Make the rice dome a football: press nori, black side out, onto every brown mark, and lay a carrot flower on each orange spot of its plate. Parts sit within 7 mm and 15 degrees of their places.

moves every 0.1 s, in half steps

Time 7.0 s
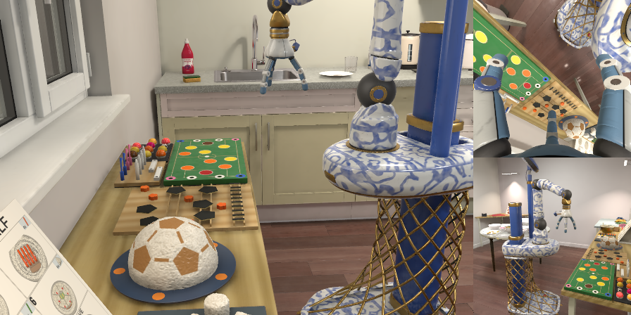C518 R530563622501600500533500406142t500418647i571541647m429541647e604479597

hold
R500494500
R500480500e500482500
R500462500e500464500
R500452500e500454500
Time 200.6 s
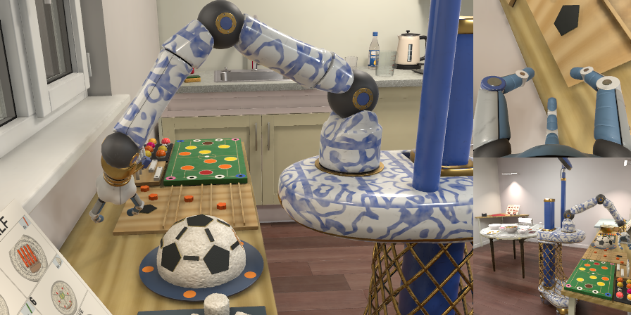C518 R419616514472575560532566432066t500460646i535521647m464521647e489509497

hold
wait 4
B499497500
B495490500
R501500503 B490479500
B485469500
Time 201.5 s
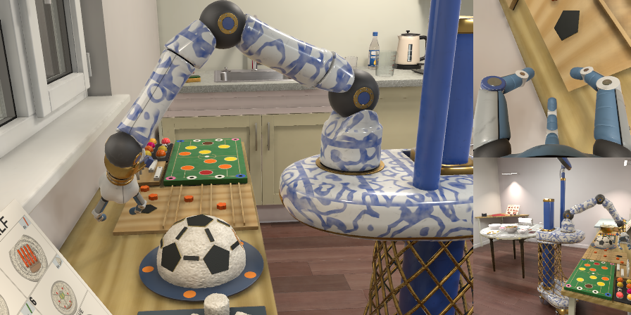C518 R421616518472575560532566432066t500460646i535521647m464521647e490510501

B482461500
B480459499
B480460499
B482464500
B487471500
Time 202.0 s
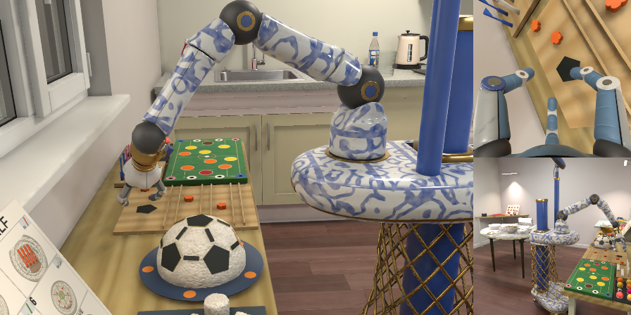C518 R430616539472575560532566432066t500460646i535521647m464521647e500509521

B492482500
hold
hold
hold
hold
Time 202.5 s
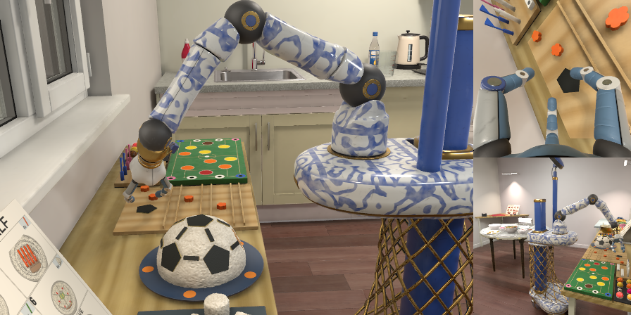C518 R432616543472575560532566432066t500460646i535521647m464521647e501509526

hold
hold
R500502500
R499506502
R499516502
R499526502
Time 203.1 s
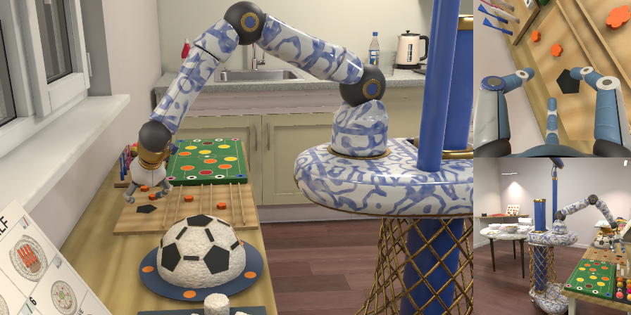C518 R432618544472575560532566432066t500460646i535521647m464521647e501511526

R500528500
R500522500
R500510500
R500504500
hold
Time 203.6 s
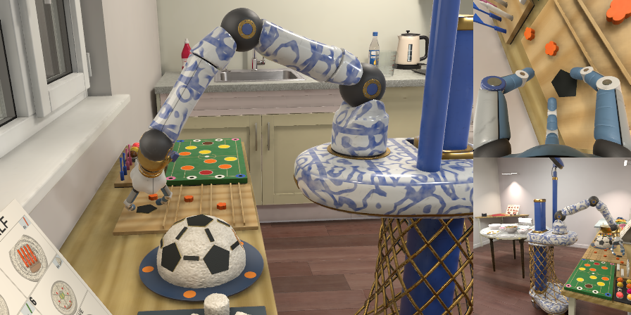C518 R432622544472575560532566432066t500460646i535521647m464521647e499514525

hold
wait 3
R500510500t500505500i495497500m505497500
R501518498t500511500i490494500m510494500
R501516498t500512500i489494500m510494500
Rt500502499i497498499m503498499
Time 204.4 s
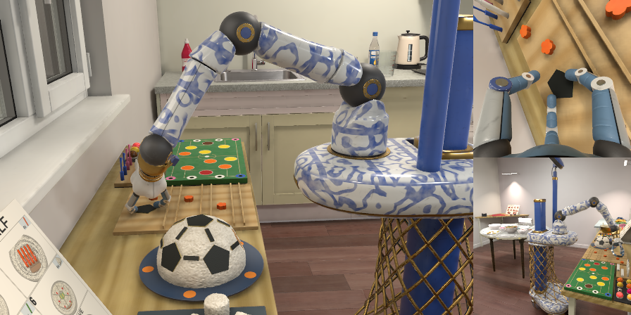C518 R432625543472575560532566432048t500470646i529515647m470515647e499516524

Rt500503499i493497498m507497498
R501500503t500502499
Ri493498498
Rm506498498
hold
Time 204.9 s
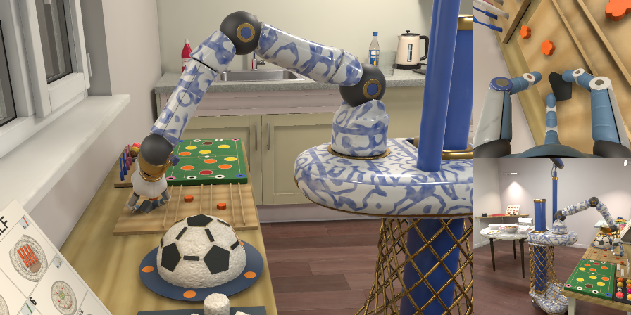C518 R432625544472575560532566432040t500472645i525512645m475513645e499515524

hold
hold
hold
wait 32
Rt500499500i499501500m501501500
Rt500494501i504504501m496504501
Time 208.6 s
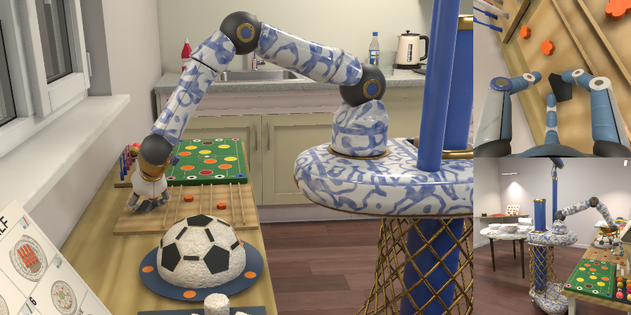C518 R432625544472575560532566432040t500471645i525512645m475513645e499515524

Rt500489501i509507501m491507501
Rt500489501i510508502m490507502
Ri509506501m492505501
hold
Rm497503500
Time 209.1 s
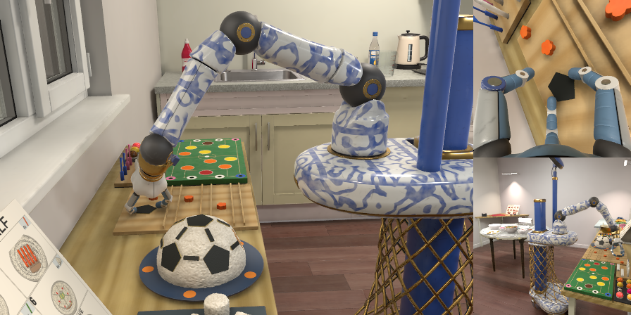C518 R432625544472575560532566432063t500460647i534518646m466519646e499515524

Ri504503501m497503501
Ri503504501
Ri503504501
Ri503504501
Rm497503500
R500500500i504505500
R500498500
R502492501m498503501
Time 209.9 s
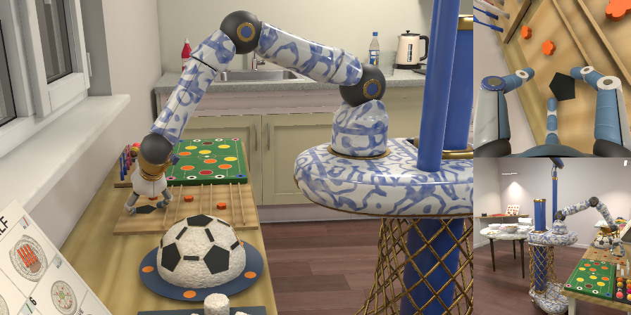C518 R432624544472575560532566432067t500459647i536521646m463521646e499515525

R502484501499502502500i502504501
R500480500493512510500i500501500m501500500
R500482500486522520500i498498500m502498500
R500488500479534530500i497497500
R500490500476542537500
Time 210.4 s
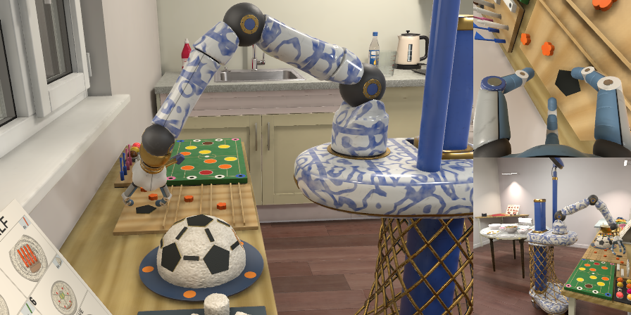C518 R432621544470577557508561421067t500459647i536522647m464521647e501511525

R500492500471548542500
R499490502469550543500
R501490503467552542500
R502492501466552539500
R500492500466554539500
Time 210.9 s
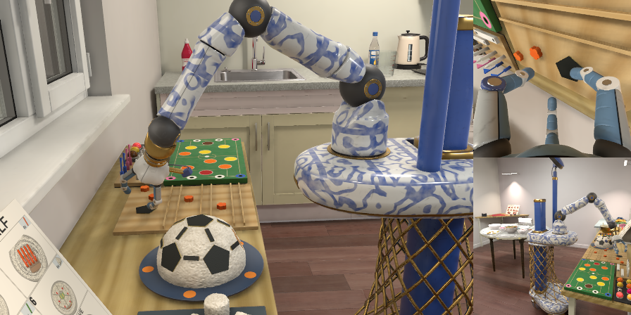C518 R432619544465580549452530417066t500459647i535521647m464521647e504506524

R500492500464554538500
R500492500464554538500
R502492501465554537500e511486496
R502492501463554536500
R499492502461554535500
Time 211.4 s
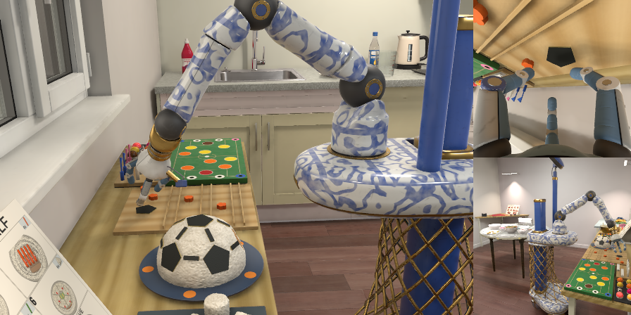C518 R432617544460582541416484449066t500459647i535521647m464521647e507502522

R500492500460554532500
R500492500460556532500
R502492501461556530500
R502492501459556529500
R499492502459554529500
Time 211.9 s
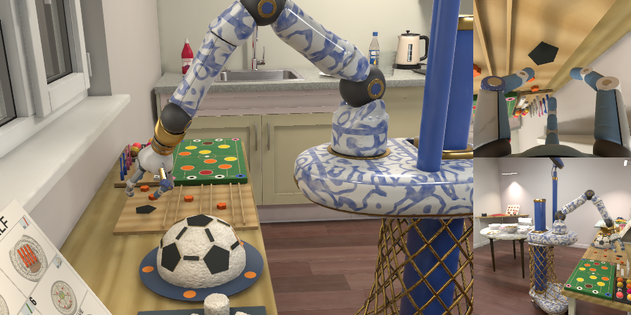C518 R432615543455583533413451506066t500459647i535521647m464521647e511499517

R499492502459554527500
R500492500457556526500
R501492503458556524500
R500492500460552523500
R499494497462546520500
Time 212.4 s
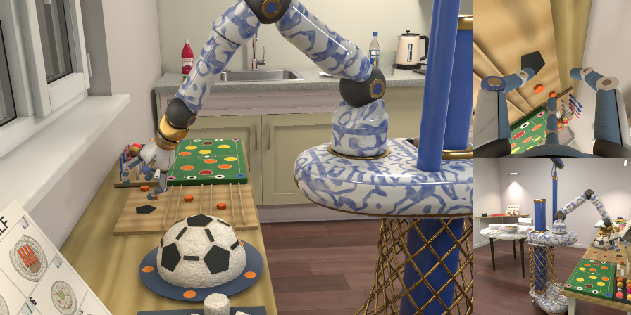C518 R432613543450583525442447562066t500459647i535521647m464521647e513498514

R498498499463544518500
R500504500461546517500
R500506500458550518500
R500508500456552519500
R500506500454554518500
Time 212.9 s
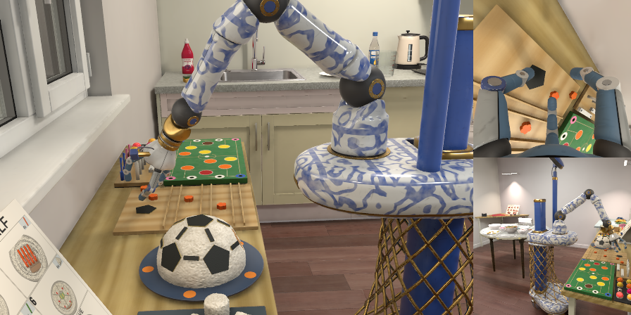C518 R432614543446582517485471594066t500459647i535521647m464521647e513498516

R502506501453554515500
R501506503451554514500
R501508503451554514500e490496535
R499508502450554512500e491498538
R500508500450552512500e492496545
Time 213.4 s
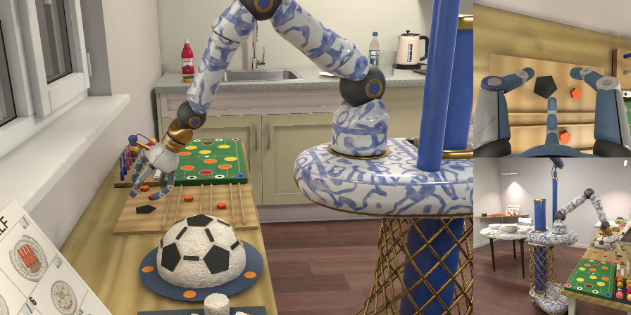C518 R431616543442581509535515593066t500459647i535521647m464521647e510497524

R502506501448552511500e492496554
R501506503449552509500
R499506502447552508500
R499508502447552508500e492502578
R501508503448550506500e495506590
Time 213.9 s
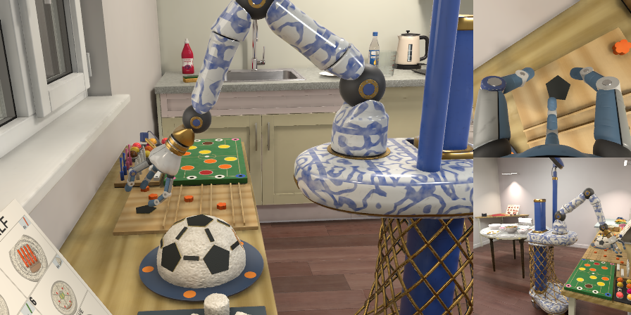C518 R431618543437578501567554551066t500459647i535521647m464521647e508497539

R501508503449546505500e496510598
R502508501454540503500e499516595
R500508500463534503500e500520584
R500512500475522501500
R500518500487510500500
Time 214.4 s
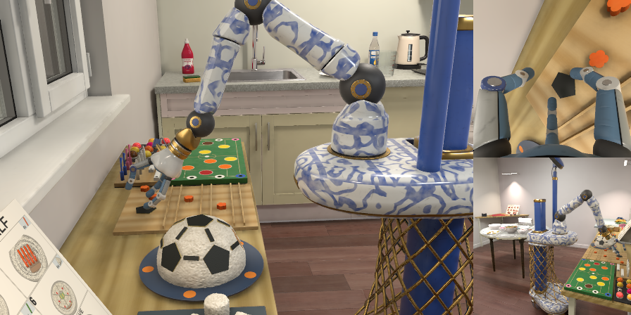C518 R432621543435576495575565509066t500459647i535521647m464521647e508501560

R500516500493504501500
hold
hold
hold
hold
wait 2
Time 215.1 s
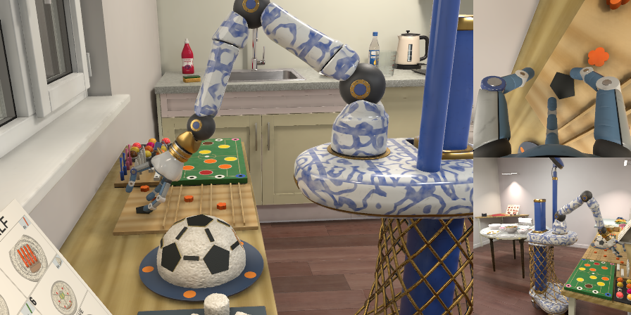C518 R432622543435575494575566507066t500459647i535521647m464521647e507503562

R501502498500492500500
R500504496500484500500
R499504497500482500500
R501502498500484500500
R501502498500490500500
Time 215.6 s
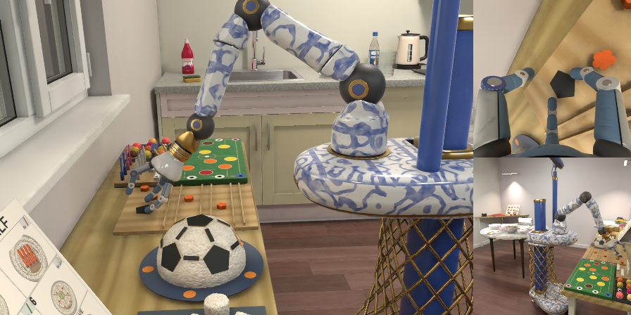C518 R432623542436576487574565517066t500459647i535521647m464521647e507505568

hold
hold
hold
R501508498500498500500t500506500i495497500m505497500
R501516498500496500500t500511500i490494500m510494500
R500514500t500509500i493495500m508495500
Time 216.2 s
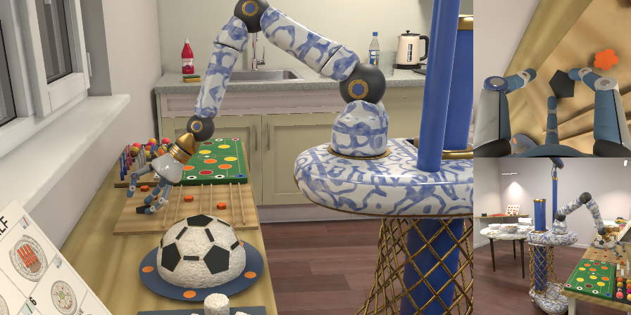C518 R432625541436576485573565518056t500465647i531518647m469518647e507506569

Rt500504499i495496498m506496498
Rt500505498i492496497m509497497
R500500500
hold
Rt500501500
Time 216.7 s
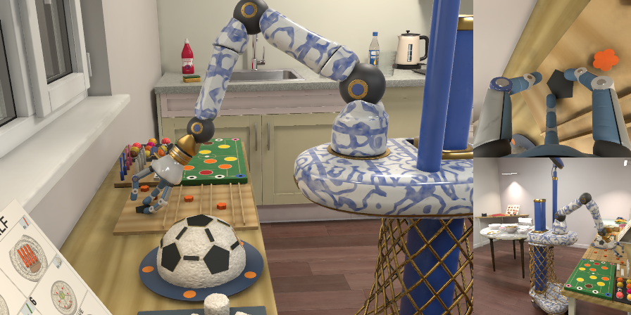C518 R432626541436576485573566518045t500473645i529514646m471514646e507507570

hold
hold
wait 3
R501488498
R504474497500498500500
R513458491504492500500
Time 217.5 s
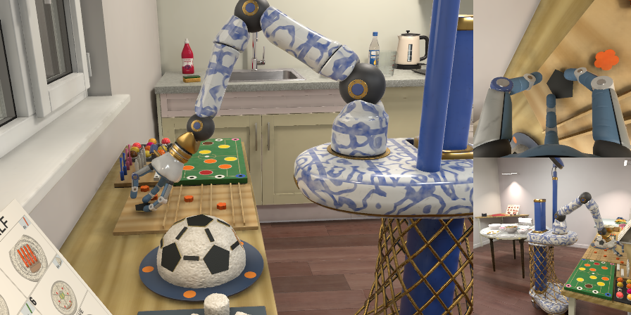C518 R432624541436575485573566518045t500473645i529514646m471514646e508505570

R523450484513486502500
R537448473525472503500
R548452465537458502500
R553458459543450503500m508498498
R555466458545446504500
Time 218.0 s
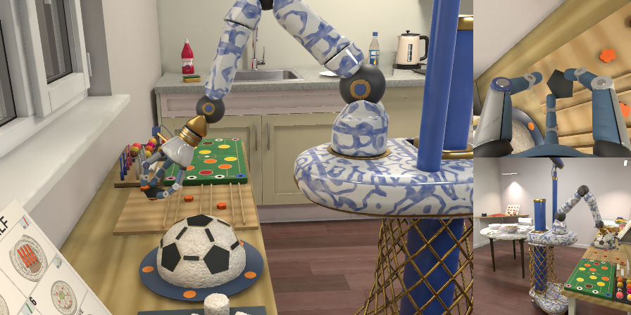C518 R442611534439578486561558553045t500473645i529514646m471514646e516490557

R558474457545444504500
R561478456544444501500
R560482453544444501500
R560484453543444503500
R559486455543442503500
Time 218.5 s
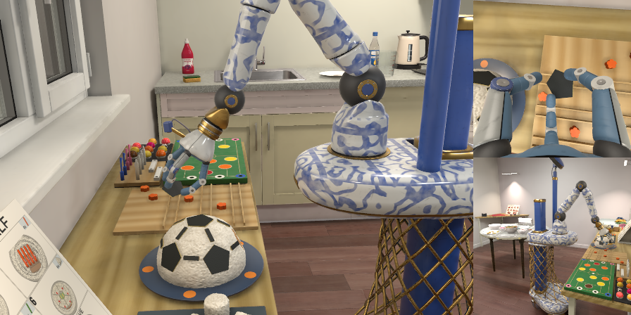C518 R457605523443581487522530593045t500473645i529514646m471514646e526480539

R562488454541442502500
R562490454539442501500
R562494454539442501500
R561496451539442501500
R559496450539442501500
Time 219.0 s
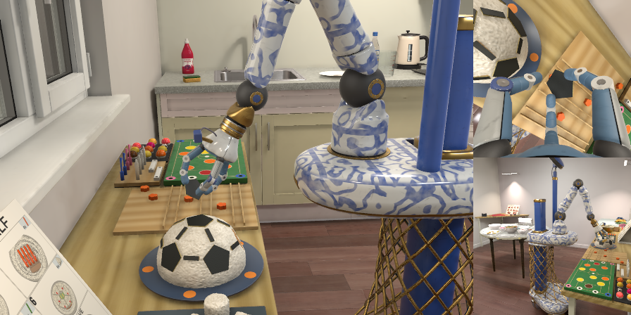C518 R473603511448585488470495595045t500473645i529514646m471514646e538475524

R561498451539440501500
R561498451537438502500
R562502450537438502500e558498443
R560504449536440499500e561502442
R559506446536438499500
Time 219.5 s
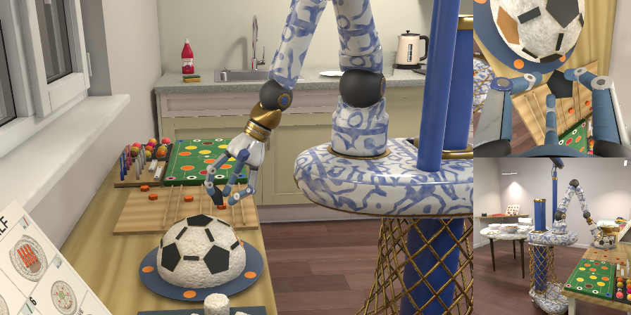C518 R489603498453588490426467559045t500473645i529514646m471514646e553474510

R556508447535438501500
R554512446533438500500
R551518444531440499500
R543526447527448499500
R532532451521456499500
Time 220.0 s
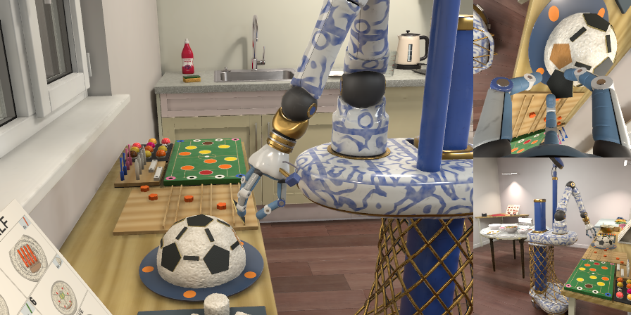C518 R502607485457590492410457503045t500473645i529514646m471514646e565478498

R514536460514470498500
R498540472507482499500
R488534483503492499500
R486524491
R492512498
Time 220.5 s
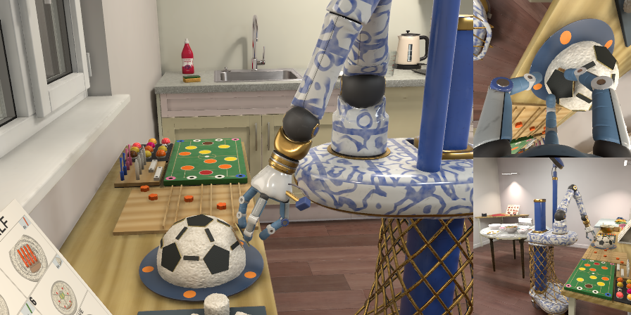C518 R502616478459591493410459485045t500473645i529514646m471514646e562485489

hold
hold
hold
R500500500
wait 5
R498500495
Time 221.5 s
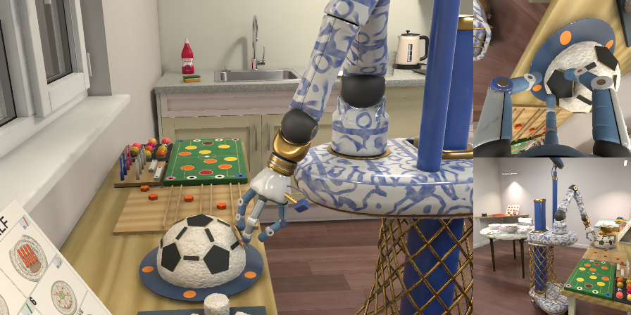C518 R502617478459591492410459485045t500473645i529514646m471514646e561485489

R497502492
R494504493
R492504498
R491504500
R494504499
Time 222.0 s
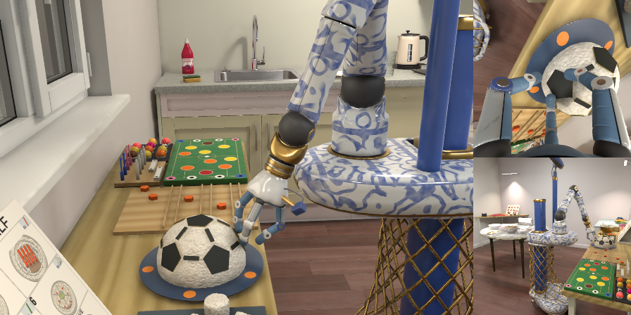C518 R500618476459591492410459485044t500473645i529513646m471514646e560486488

R496502498
hold
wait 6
R497502501
hold
hold
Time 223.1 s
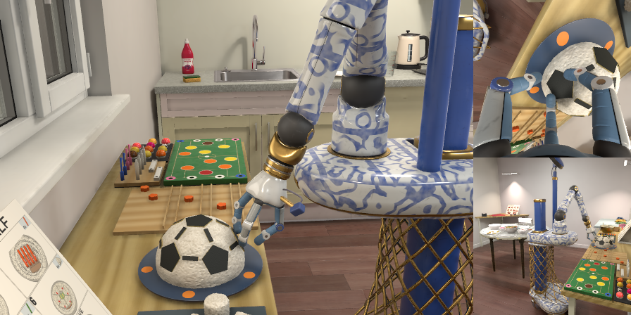C518 R500618476459591492410458485044t500473645i529513646m471513646e559487488

R498502499
hold
hold
hold
hold
hold
R498502499
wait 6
R502500501
R504498502
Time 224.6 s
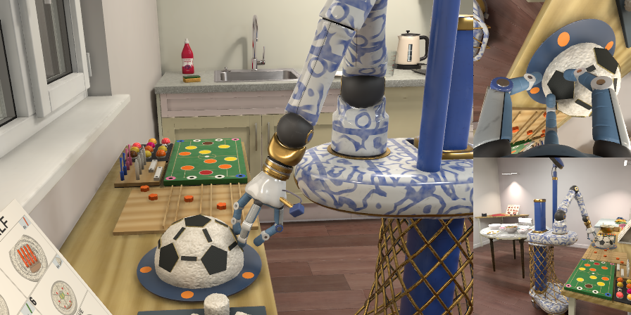C518 R500618476459591492410459485043t500473645i528513646m472514646e559487487

hold
hold
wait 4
Rt500496501i497501500m503501499
Rt500490501i503505500m497505500
Rt500487501i507507500m493507500
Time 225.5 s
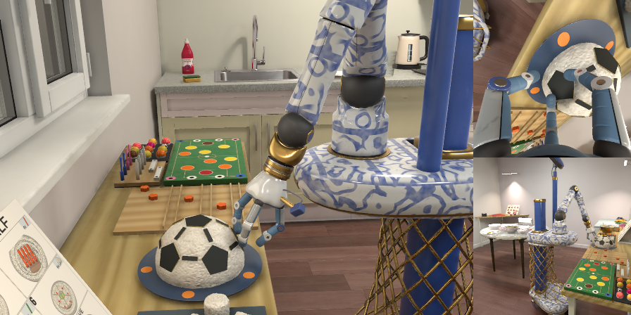C518 R500618476459591492410459485050t500467646i529515646m471515646e559487488

Rt500490501i508507501m493507501
Ri507506501m493505501
Rm495504500
Ri502502500m496504500
R502498501m499501500
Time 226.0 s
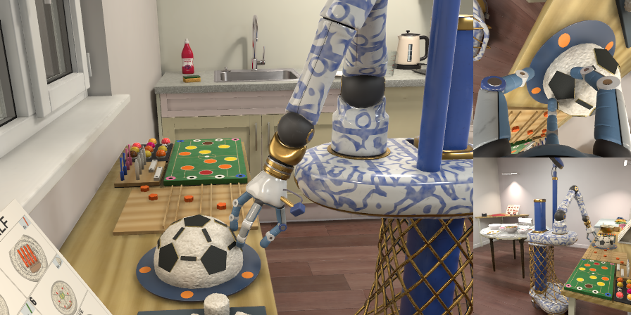C518 R500618476459591492410459485068t500459647i536521647m463522647e559487488

R508490502i500501500m501499500
R512484503m502498500
R509488504i499499500
R503496504501500498500
R500500500
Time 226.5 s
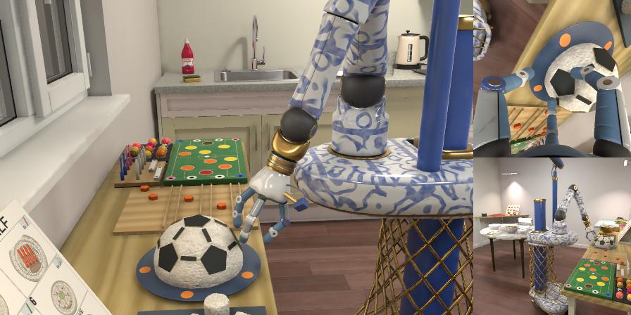C518 R502616477460591492410459485066t500459647i536521647m464520647e561485489

hold
R502498501t500504500i497498500m503498500
R505490503t500505500i496498500m505498500
R509478509t500505500i496498500m505498500
R507466519499502497500t500505500i495497500m505497500
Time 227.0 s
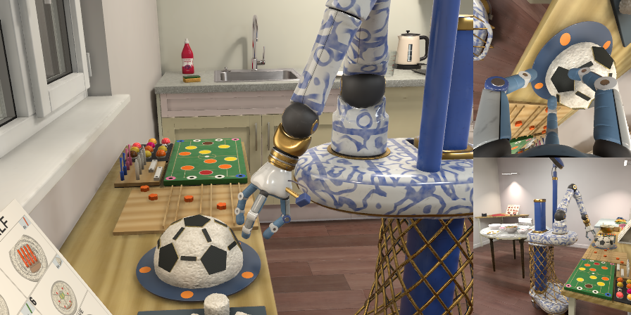C518 R503613478460591492410459485057t500464647i532519647m469518647e562483491

R496458531501504494500t500504500i495497500m504497500
R476458546499508488500i497498499m503498499
R457462557499512484500t500506498i493496498m507496498
R438470570500514480500t500501500i499500500m501500500
R426482576502516477500
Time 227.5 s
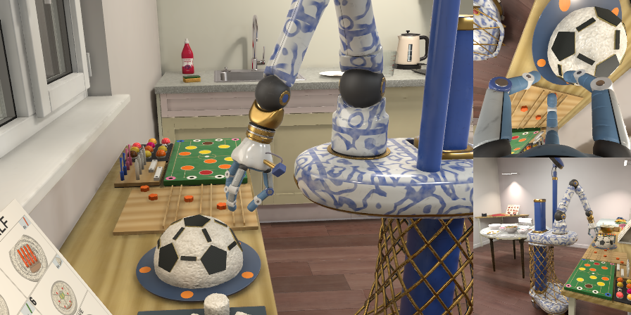C518 R494604492472596495404471494044t500470646i526515646m474515646e552474511

R421498578500516476500i502501501
R420514575500516476500t500499500
R421528573502516477500
R425540569501518479500
R434550560502516481500
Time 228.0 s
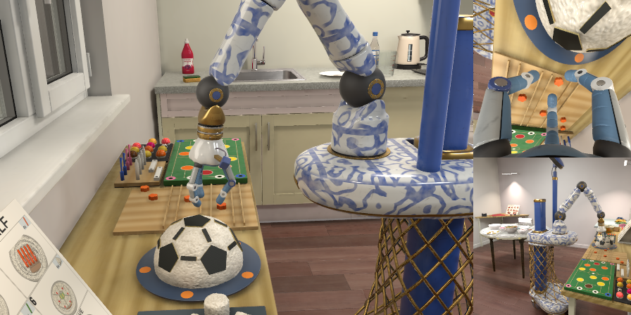C518 R475610510492600499401492508047t500468646i527516646m473516646e529481523

R444556549501514483500
R461556535502510487500
R475550524502506492500
R488538512
R496526505
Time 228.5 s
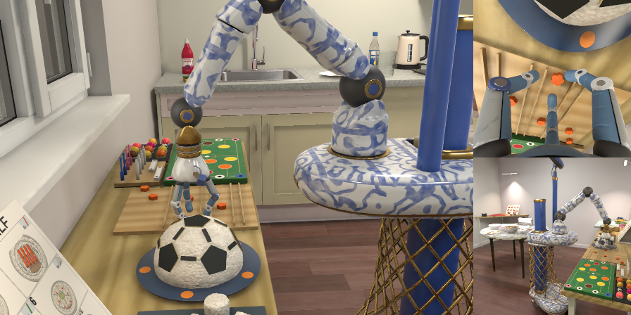C518 R467623517501600500401501514047t500468646i527516646m473516646e514493525

R499512502501500503500
hold
hold
hold
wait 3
R498512499500502500500t500503500i497499500m503498500
